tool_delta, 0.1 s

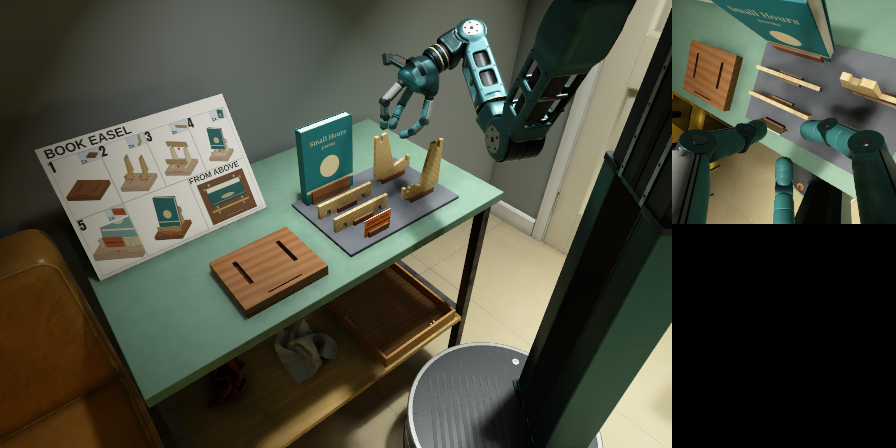R 118 501 958, -45 88 -18, 80 48 37, 37, tips 0 -28 152, 23 13 152, -23 13 152. Base. Camera 1526, -2 63 77, 100 3 0

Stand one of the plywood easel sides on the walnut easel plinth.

R554540491495497516501t500500500i500500500m500500500 B500500500
